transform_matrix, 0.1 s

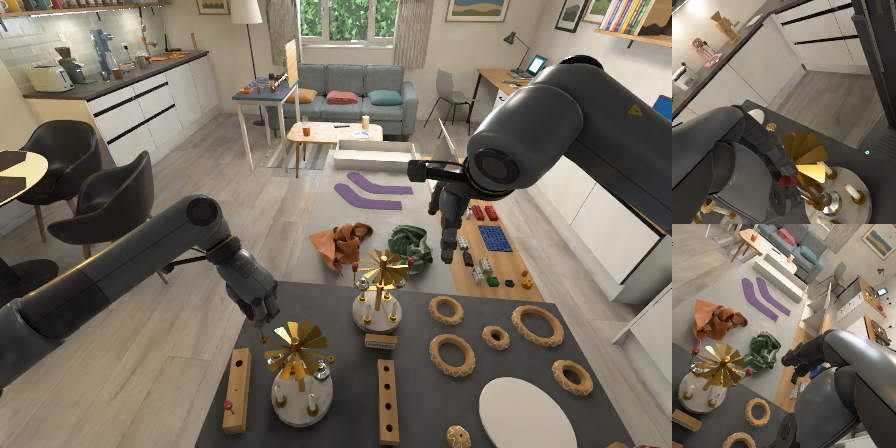R 538 -91 484, 0 0 -100, 100 0 0, 96, tips 17 -13 122, 29 106 123, 6 107 125, -18 107 121. L 454 229 285, -3 -3 -100, 34 94 -4, 6, tips 17 -34 123, 24 -57 124, 6 -56 124, -14 -42 56. Base. Camera 135 15 792, 78 14 -62, 17 -98 0
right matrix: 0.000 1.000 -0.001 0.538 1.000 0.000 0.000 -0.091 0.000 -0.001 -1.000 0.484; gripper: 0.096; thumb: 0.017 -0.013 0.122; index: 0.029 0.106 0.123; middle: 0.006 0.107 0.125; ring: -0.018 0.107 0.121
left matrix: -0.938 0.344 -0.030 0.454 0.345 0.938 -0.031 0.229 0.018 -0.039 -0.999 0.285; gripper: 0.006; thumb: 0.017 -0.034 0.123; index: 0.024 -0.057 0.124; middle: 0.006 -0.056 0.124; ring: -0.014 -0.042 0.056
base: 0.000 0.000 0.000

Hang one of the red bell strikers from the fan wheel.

left matrix: -0.938 0.345 -0.029 0.453 0.346 0.938 -0.030 0.230 0.017 -0.038 -0.999 0.279; gripper: 0.000; thumb: 0.018 -0.049 0.118; index: 0.023 -0.050 0.122; middle: 0.006 -0.050 0.121; ring: -0.013 -0.042 0.057
